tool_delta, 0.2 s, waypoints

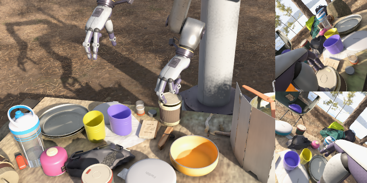R -160 443 1018, 0 100 0, -56 0 -83, 106, tips 16 -12 136, 28 115 137, 5 116 138, -11 31 88. L 74 613 943, 1 100 -2, 72 1 69, 60, tips 16 -14 137, 26 -89 138, 5 -92 138, -11 -28 71. Camera 735, -4 53 85, 100 8 0

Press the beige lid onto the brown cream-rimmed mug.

R500500500t500500500r500500500 L501502504500500500485t502471494i499513498m500516496r500500500
